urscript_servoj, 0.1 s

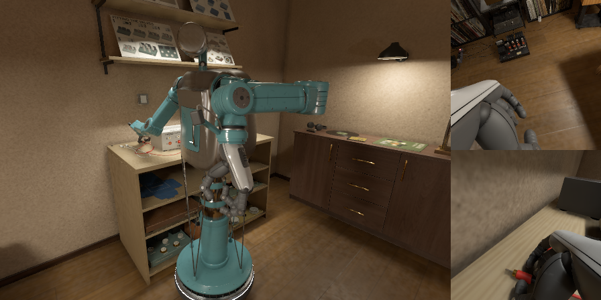R joints 37 22 86 63 113 55 -77, 172 -801 825, 17 -52 -84, -95 -30 0, 13, tips 17 27 106, 18 67 108, 6 43 74. L joints 100 106 -94 106 -103 84 -56, 336 593 1028, 43 -33 -84, 38 -78 50, 12, tips 17 -28 106, 17 -66 108, 6 -44 74. Torso joints 346. Base. Camera 538 953 1276, -51 -81 -29, -85 53 1
servoj([0.6393, 0.3895, 1.5009, 1.0972, 1.9729, 0.9567, -1.3488]) # right
rq_move(220) # right
set_thumb([0.017, 0.027, 0.106]) # right
set_index([0.018, 0.067, 0.108]) # right
set_middle([0.006, 0.043, 0.074]) # right
servoj([1.7517, 1.8488, -1.6453, 1.8490, -1.8045, 1.4633, -0.9724]) # left
rq_move(223) # left
set_thumb([0.017, -0.028, 0.106]) # left
set_index([0.017, -0.066, 0.108]) # left
set_middle([0.006, -0.044, 0.074]) # left
set_torso([0.346])
set_base([0.000, 0.000, 0.0000])

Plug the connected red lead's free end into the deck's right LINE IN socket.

servoj([0.6291, 0.3936, 1.5032, 1.0669, 1.9658, 0.9421, -1.3201]) # right
rq_move(219) # right
set_thumb([0.017, -0.028, 0.107]) # left
set_middle([0.006, -0.044, 0.073]) # left
set_base([0.000, 0.000, -0.0001])
